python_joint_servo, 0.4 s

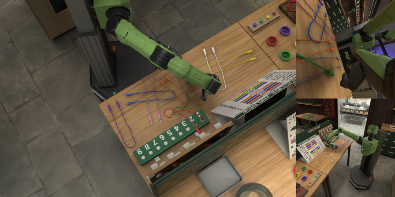R joints -52 132 70 101 -5, 414 -368 877, 11 56 -82, -84 49 22, 8, tips 18 30 107, 18 64 108, 6 43 74, -10 40 66. Torso joints 517. Base. Camera 224 -1132 2512, -2 36 -93, 100 -8 -6
arm.servo_j([-0.913, 2.297, 1.222, 1.762, -0.090])
arm.gripper.move(0.008)
arm.move_thumb(0.018, 0.030, 0.107)
arm.move_index(0.018, 0.064, 0.108)
arm.move_middle(0.006, 0.043, 0.074)
arm.move_ring(-0.010, 0.040, 0.066)
torso.move(0.517)
base.move(0.000, 0.000, 0.000)

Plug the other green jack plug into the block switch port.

arm.servo_j([-0.903, 2.297, 1.224, 1.766, -0.084])
arm.move_index(0.018, 0.064, 0.107)
arm.move_middle(0.006, 0.044, 0.074)
torso.move(0.502)
